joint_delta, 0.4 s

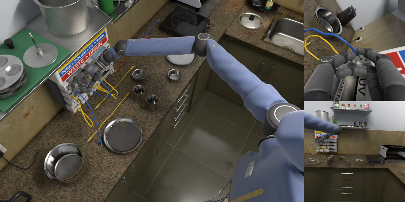R joints 79 50 -86 69 -25 35 96, 1066 -314 336, 47 79 -39, 61 2 79, 0, tips 0 -7 170, 15 13 176, -15 -26 119. Torso joints 858. Base. Camera 414 370 1502, 17 -53 -83, -95 -30 0

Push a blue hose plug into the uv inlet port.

R527477477454457538493500t500520486i500477490m500500501 B500500500
